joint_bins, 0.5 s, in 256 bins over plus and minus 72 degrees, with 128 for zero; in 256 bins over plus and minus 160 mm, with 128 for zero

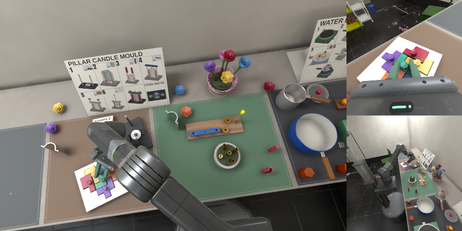R joints -43 70 51 53 80 57, 409 513 842, -66 46 -59, 57 82 0, 27. Torso joints 478. Base. Camera 276 182 1775, 36 -1 -93, -14 -99 -4

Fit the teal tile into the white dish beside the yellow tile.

128 126 129 128 129 129 62 128 128 128 128
